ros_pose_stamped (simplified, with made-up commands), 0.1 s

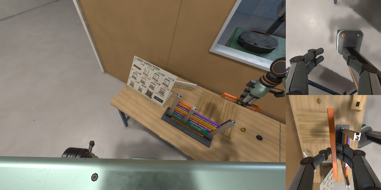R 434 -506 393, 0 0 -100, -87 49 0, 6, tips 0 -11 145, 12 11 147, -12 12 146. L 152 251 200, 0 3 -100, -4 -100 -3, 49, tips 0 34 146, 12 -32 146, -12 -32 146. Base. Camera 122 -1 902, 55 1 -83, 2 -100 0
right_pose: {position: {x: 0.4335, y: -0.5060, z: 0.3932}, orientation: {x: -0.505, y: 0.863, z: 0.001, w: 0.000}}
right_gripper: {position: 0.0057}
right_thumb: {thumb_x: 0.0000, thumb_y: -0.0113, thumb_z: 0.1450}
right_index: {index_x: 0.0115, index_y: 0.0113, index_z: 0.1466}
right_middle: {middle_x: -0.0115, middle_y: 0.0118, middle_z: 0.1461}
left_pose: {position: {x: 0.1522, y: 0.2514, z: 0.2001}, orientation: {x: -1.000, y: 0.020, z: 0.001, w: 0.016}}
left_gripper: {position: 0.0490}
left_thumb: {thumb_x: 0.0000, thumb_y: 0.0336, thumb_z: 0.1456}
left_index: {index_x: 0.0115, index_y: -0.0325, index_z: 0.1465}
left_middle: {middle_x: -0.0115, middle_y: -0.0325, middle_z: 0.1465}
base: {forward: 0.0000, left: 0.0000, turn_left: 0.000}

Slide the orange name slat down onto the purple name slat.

right_pose: {position: {x: 0.4326, y: -0.5046, z: 0.3947}, orientation: {x: -0.505, y: 0.863, z: 0.001, w: 0.000}}
right_gripper: {position: 0.0000}
right_thumb: {thumb_x: 0.0000, thumb_y: 0.0109, thumb_z: 0.1330}
right_index: {index_x: 0.0115, index_y: -0.0099, index_z: 0.1362}
right_middle: {middle_x: -0.0115, middle_y: -0.0069, middle_z: 0.1365}
left_pose: {position: {x: 0.1513, y: 0.2526, z: 0.2000}, orientation: {x: -1.000, y: 0.020, z: 0.001, w: 0.015}}
left_gripper: {position: 0.0496}
left_thumb: {thumb_x: 0.0000, thumb_y: 0.0338, thumb_z: 0.1456}
left_index: {index_x: 0.0115, index_y: -0.0328, index_z: 0.1465}
left_middle: {middle_x: -0.0115, middle_y: -0.0328, middle_z: 0.1465}
base: {forward: -0.0148, left: 0.0513, turn_left: -0.028}
